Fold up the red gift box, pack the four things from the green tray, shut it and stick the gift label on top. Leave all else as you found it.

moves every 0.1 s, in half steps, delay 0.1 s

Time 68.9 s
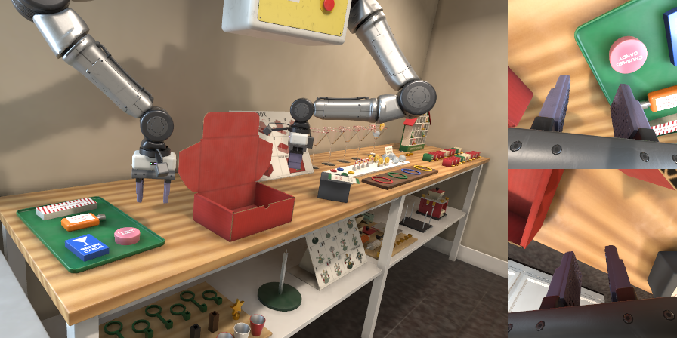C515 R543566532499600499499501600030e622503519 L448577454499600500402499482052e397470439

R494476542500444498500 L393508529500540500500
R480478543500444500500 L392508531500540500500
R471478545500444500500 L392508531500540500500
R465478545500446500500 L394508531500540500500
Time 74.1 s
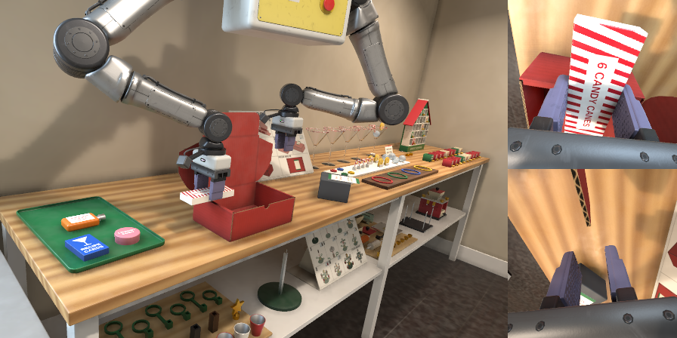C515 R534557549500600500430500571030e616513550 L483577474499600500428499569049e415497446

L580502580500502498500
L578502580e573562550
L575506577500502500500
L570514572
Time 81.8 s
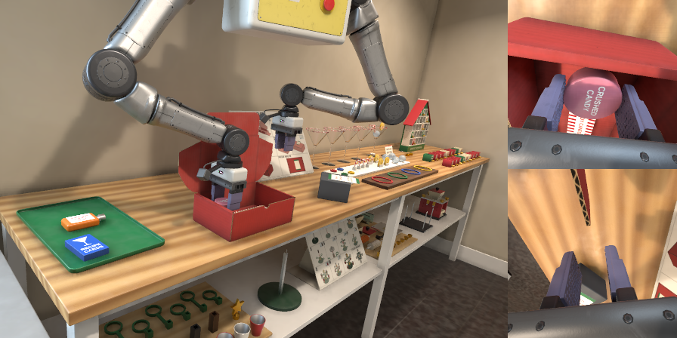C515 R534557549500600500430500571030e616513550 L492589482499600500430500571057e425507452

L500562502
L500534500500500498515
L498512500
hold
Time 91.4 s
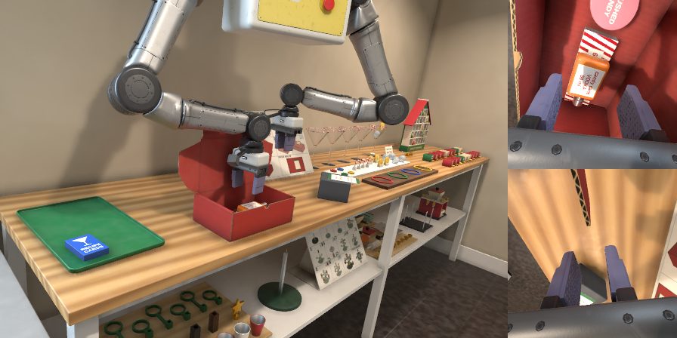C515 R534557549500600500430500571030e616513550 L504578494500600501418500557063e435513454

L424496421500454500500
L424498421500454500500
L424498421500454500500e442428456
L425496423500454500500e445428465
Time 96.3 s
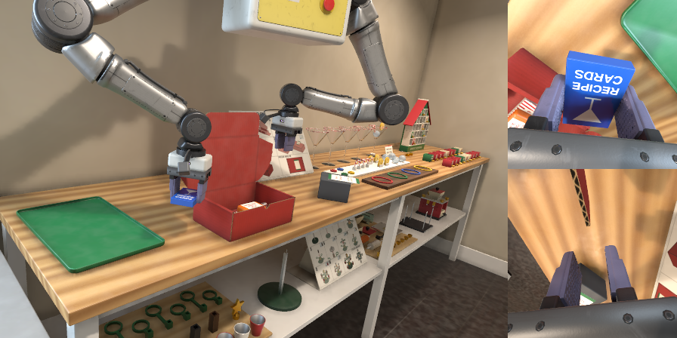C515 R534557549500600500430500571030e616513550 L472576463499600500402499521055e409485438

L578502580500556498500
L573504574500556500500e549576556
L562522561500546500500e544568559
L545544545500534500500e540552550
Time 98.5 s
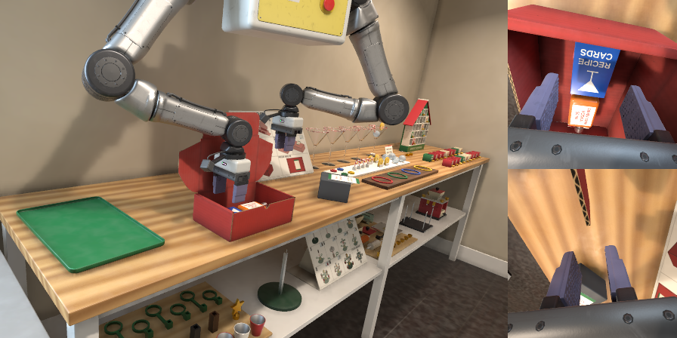C515 R534557549500600500430500571030e616513550 L493579483500600500430500571070e423506451

L436462430
L435466425
L435468427
L434466438
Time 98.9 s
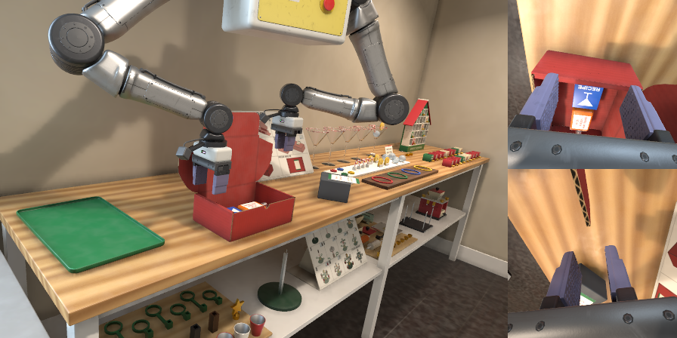C515 R534557549500600500430500571030e616513550 L480570468500600500430499571070e409491444

L432466456
L429466486499500498500
L426466518
L426466545
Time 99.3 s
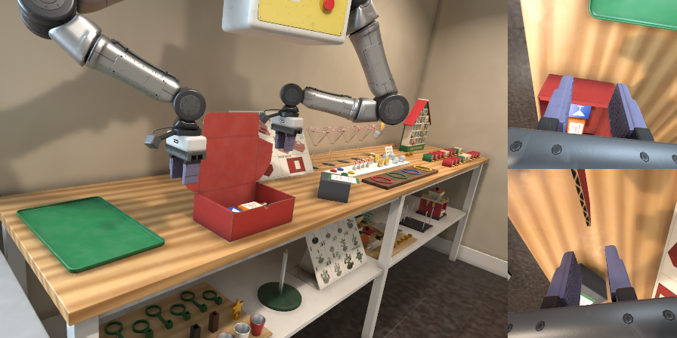C515 R534557549500600500430500571030e616513550 L465563459500600500430500571037e397475442

L432468554
L458480538
L484494515
hold
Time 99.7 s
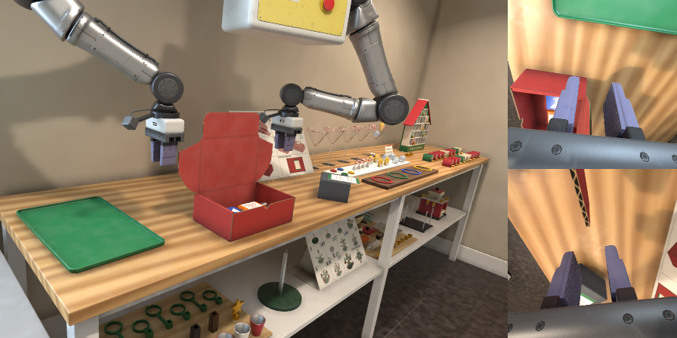C515 R534557549500600500430500571030e616513550 L452557468501600500430501571030e388464446

hold
R483500484500500500494 L515500514500500502493
R468500468 L532500530
R462500460 L539500538
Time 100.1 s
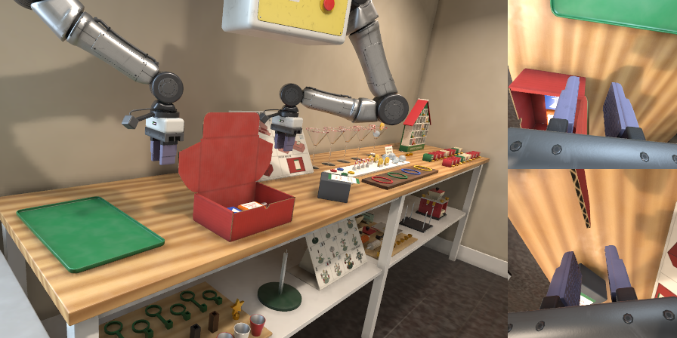C515 R533557548500600500430500571030e615513549 L453557469500600500430500571030e389465446

R461500462 L537500537e518548512
R462500460 L537500537502502500500
R463500463 L533500534
R479500477 L522500521500500500500
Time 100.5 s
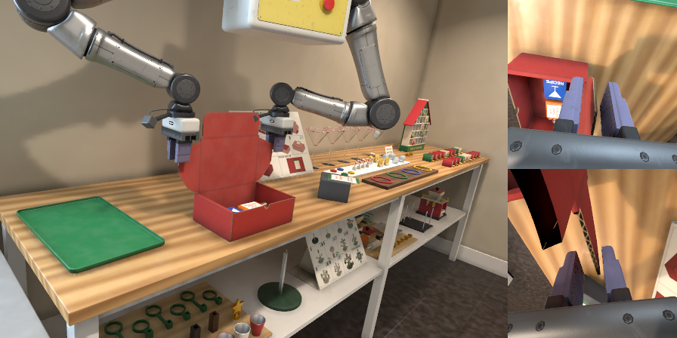C515 R524557540500600500430500572024e606518543 L461557478500600500430500572023e393475448

L508500508
hold
R500500500500500500476 L500500498500500500476
hold
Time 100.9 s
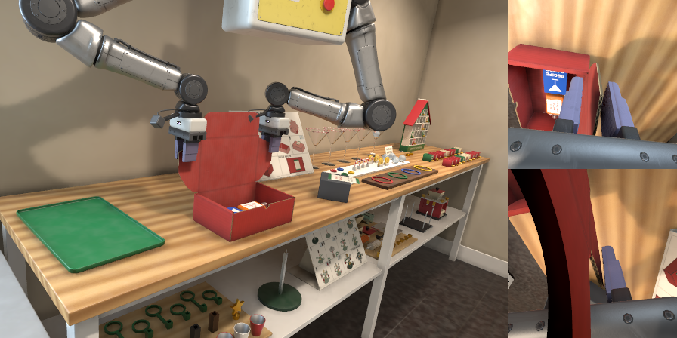C515 R522557537500600500430500571024e603519541 L464557480500600500430500572023e395479449

hold
hold
hold
L500500500
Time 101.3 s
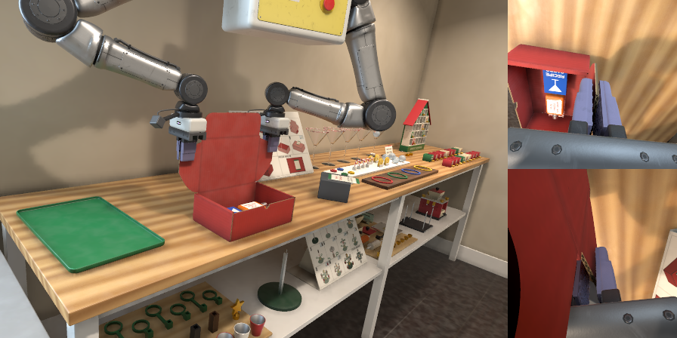C515 R522557537500600500430500571007e603519541 L464557480500600500430500572003e395479449

hold
hold
R506500493500516500500 L502500499500492500500
R511500486500532500500 L505500495500484500500
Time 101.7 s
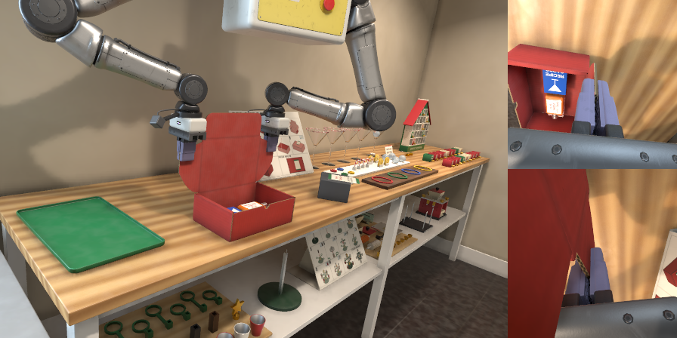C515 R522557537500600500430500572002e603519541 L464557480500600500430500572002e395479449

R512500482500538500500 L508500494500480500500
R507500485500540498500 L507500496500478500500
R507500485499540498500 L512500494500472500500
R506500483498540500500 L514500493500464500500
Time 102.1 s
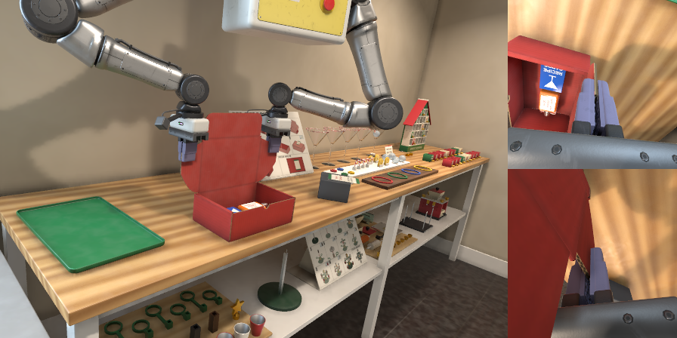C515 R524557534500600500451500587002e605517532 L465557479500600500421500561002e396479447

R506500483500540500500 L516500491500460500500
R504500482500540500500 L516500493500460500500
R502500482500540498500 L517500496500460500500
R502500482499540498500 L517500496500460500500
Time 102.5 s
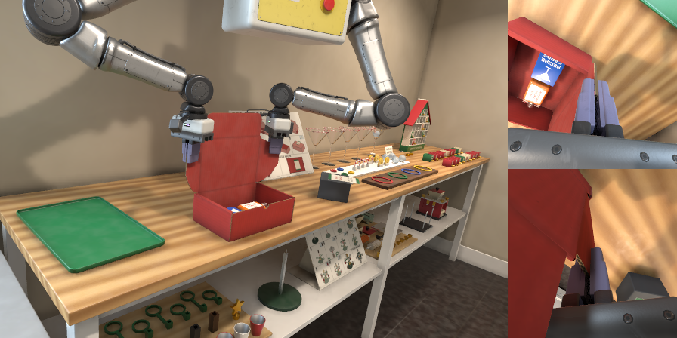C515 R525557531500600500478500598002e607514523 L468557477500600500407499538002e400481444

R500500482499540498500 L519500498500460500500
R500500482500540500500 L519500498500460500500
R498500483500540500500 L518500500500462500500
R498500483500538500500 L518500502500462500500e516514493
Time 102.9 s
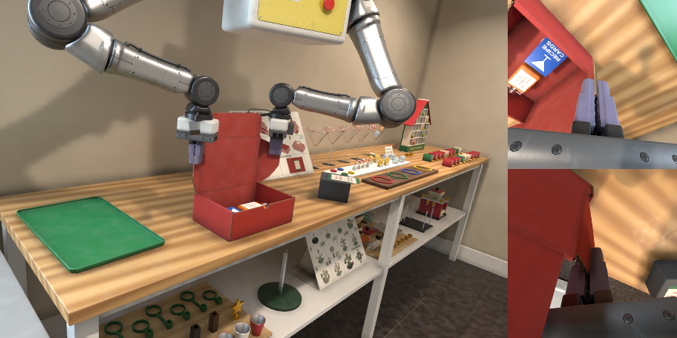C515 R525557527500600500508500600002e606510513 L472557476500600500400500509002e404482441

R498500481502538500500 L518500502500460500500
R499502479503538503500 L518500504500460500500
R499504479504538507500 L518500500502462500500
R499506479506536510500 L520502501503462503500
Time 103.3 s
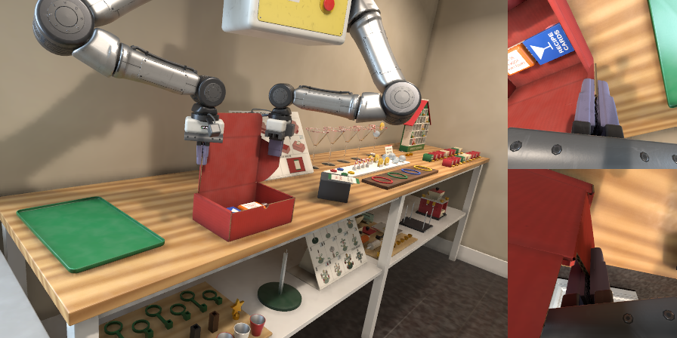C515 R525557523499600501536499593002e605506503 L475557477499600501402499480002e408485439

R499508477507536512500 L523504499503462503500
R499508477509536514500 L523504499505462503500
R499510477510534517500 L523506499507464504500
R501514478512532519500 L523506499507464504500
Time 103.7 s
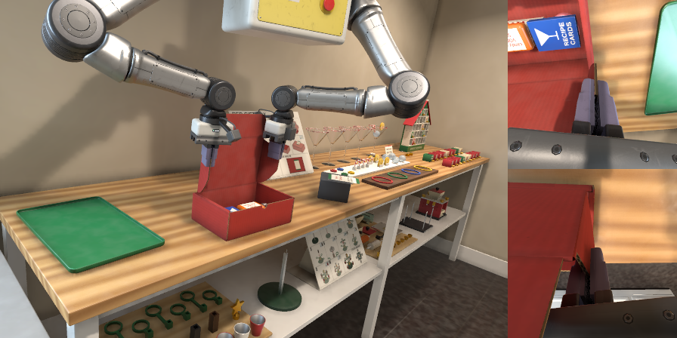C515 R525558519494600506560499580002e606499495 L480558477494600506412498453002e416487434

R503516478515530524500 L523508497510466502500
R507520479518524527500e538478505 L524510495510468502500
R513526480524514528500e549490528 L524514493513470505500
R516532483528504529500e548490532 L525516491515476507500
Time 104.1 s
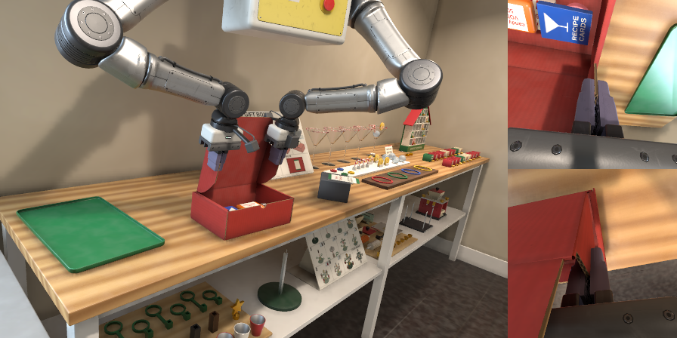C515 R525560514483597518576502565002e610492491 L484560477485597516427500432002e425488428

R518536486530500530500e538494529 L522520485516486512500e539510491
R516538485530498530500e530504531 L519524480515494514500
R515540487529498527500e518508527 L517528479515498516500
R513542489527498527500 L517530479515498516500
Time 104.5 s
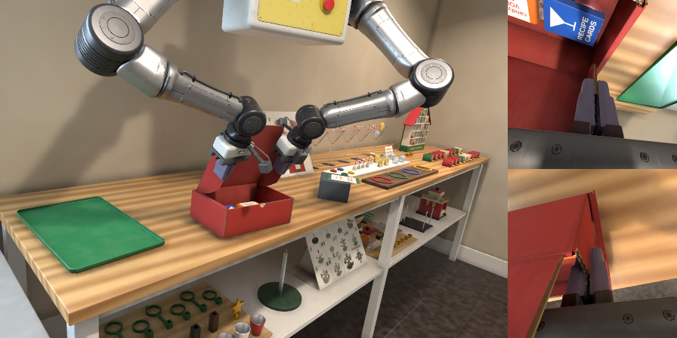C515 R529566510464586537577504564002e619491497 L488564475468589533434504425002e436491425

R510542490525498526500 L517532481514498518500
R510542494521500523500 L514532485514500518500
R507538497518498521500 L510532490515500516500
R504532501515498516500 L508532492515500516500
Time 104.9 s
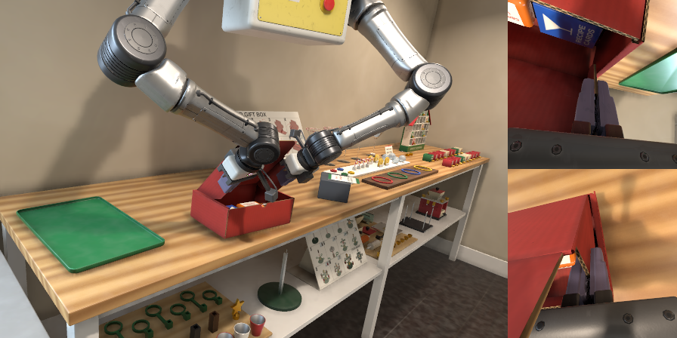C515 R531573508449568552576507565002e619494501 L491570471453574548433506426002e447494425

R501522502506498508500 L507528496513498513500
L504522499513500513500
R500506502497500497500 L500512502510500510500
R500504500
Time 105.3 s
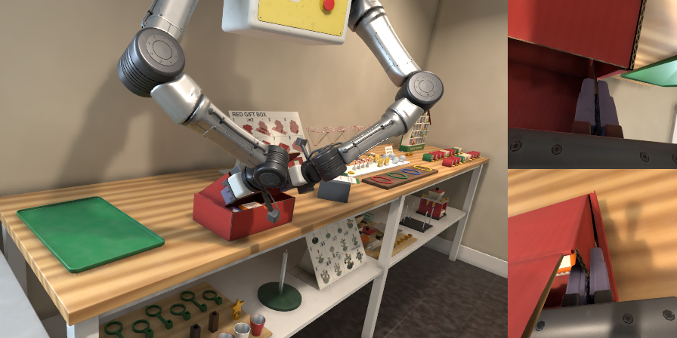C515 R532576508443558558574507566002e617499505 L494576470446564555433507426002e455498427

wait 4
R503504497
hold
hold
hold
L495500503505500505520
hold
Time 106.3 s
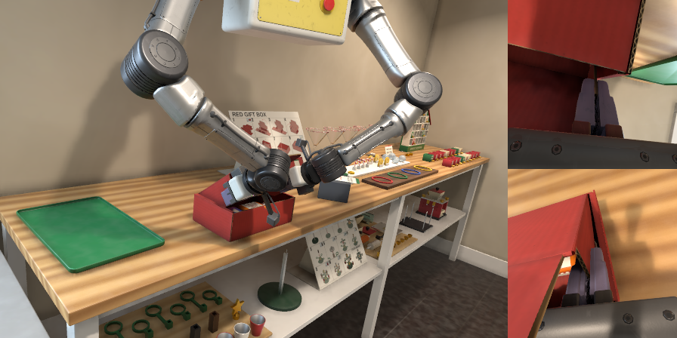C515 R531577508442557558575507566002e617499506 L494577470445563556433507426002e455499428

hold
hold
hold
hold
